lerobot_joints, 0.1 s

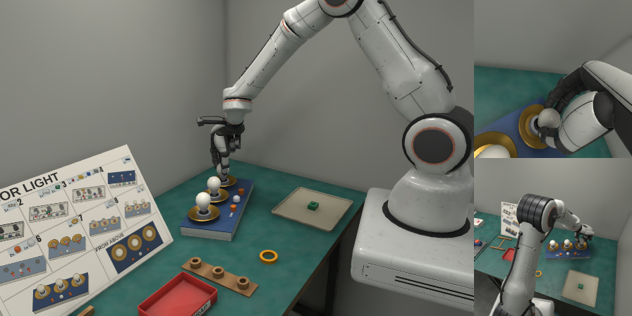R joints 16 33 104 -68 25 80, 675 -236 105, -1 0 -100, 66 -75 -1, 34, tips 22 37 176, 34 91 178, 8 94 178, -15 61 80, -31 59 72. Torso joints 576. Base. Camera 151 775 594, 39 -84 -37, -91 -41 -1
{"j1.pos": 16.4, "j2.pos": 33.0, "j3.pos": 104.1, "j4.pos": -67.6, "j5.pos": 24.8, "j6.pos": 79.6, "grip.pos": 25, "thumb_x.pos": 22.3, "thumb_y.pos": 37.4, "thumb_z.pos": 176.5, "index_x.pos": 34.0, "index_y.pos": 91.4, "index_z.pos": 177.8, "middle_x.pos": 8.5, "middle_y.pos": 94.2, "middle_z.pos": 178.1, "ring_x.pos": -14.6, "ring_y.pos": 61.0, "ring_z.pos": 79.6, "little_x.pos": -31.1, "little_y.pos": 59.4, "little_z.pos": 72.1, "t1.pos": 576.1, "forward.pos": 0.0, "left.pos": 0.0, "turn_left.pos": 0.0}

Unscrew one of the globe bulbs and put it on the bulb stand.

{"j1.pos": 18.2, "j2.pos": 32.2, "j3.pos": 105.8, "j4.pos": -67.7, "j5.pos": 18.2, "j6.pos": 76.9, "grip.pos": 15, "thumb_x.pos": 22.3, "thumb_y.pos": 36.4, "thumb_z.pos": 176.5, "index_x.pos": 34.0, "index_y.pos": 90.4, "index_z.pos": 177.8, "middle_x.pos": 8.5, "middle_y.pos": 93.2, "middle_z.pos": 178.1, "ring_x.pos": -14.2, "ring_y.pos": 60.5, "ring_z.pos": 78.8, "little_x.pos": -30.5, "little_y.pos": 59.3, "little_z.pos": 72.1, "t1.pos": 576.0, "forward.pos": -0.1, "left.pos": 0.0, "turn_left.pos": 0.0}
